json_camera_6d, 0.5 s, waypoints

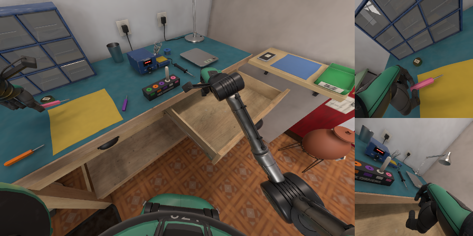R 110 -138 523, 0 23 97, -5 -97 23, 16, tips 18 25 107, 17 68 108, 6 43 74, -10 40 66, -21 39 59. L -520 -36 452, 3 57 82, 83 44 -34, 3, tips 18 -33 106, 18 -58 108, 6 -44 68, -10 -41 61, -21 -40 55. Base. Head 5 44. Camera 1274, -1 -61 -79
{"right": {"position": [0.110, -0.138, 0.523], "rotation": [-0.999, 0.043, -0.013, -0.045, -0.973, 0.226], "gripper": 0.016, "thumb": [0.018, 0.025, 0.107], "index": [0.017, 0.068, 0.108], "middle": [0.006, 0.043, 0.074], "ring": [-0.010, 0.040, 0.066], "little": [-0.021, 0.039, 0.059]}, "left": {"position": [-0.520, -0.036, 0.452], "rotation": [0.554, -0.691, 0.464, 0.832, 0.440, -0.339], "gripper": 0.003, "thumb": [0.018, -0.033, 0.106], "index": [0.018, -0.058, 0.108], "middle": [0.006, -0.044, 0.068], "ring": [-0.010, -0.041, 0.061], "little": [-0.021, -0.040, 0.055]}, "base": [0.000, 0.000, 0.000], "head": [0.088, 0.769]}

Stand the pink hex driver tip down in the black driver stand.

{"right": {"position": [0.110, -0.138, 0.523], "rotation": [-0.999, 0.045, -0.013, -0.047, -0.973, 0.225], "gripper": 0.016, "thumb": [0.018, 0.025, 0.107], "index": [0.017, 0.068, 0.108], "middle": [0.006, 0.043, 0.074], "ring": [-0.010, 0.040, 0.066], "little": [-0.021, 0.039, 0.059]}, "left": {"position": [-0.438, -0.084, 0.453], "rotation": [0.902, -0.230, 0.364, 0.409, 0.725, -0.555], "gripper": 0.001, "thumb": [0.017, -0.035, 0.105], "index": [0.018, -0.056, 0.107], "middle": [0.006, -0.044, 0.069], "ring": [-0.010, -0.041, 0.061], "little": [-0.021, -0.040, 0.056]}, "base": [0.000, 0.000, 0.000], "head": [0.087, 0.769]}
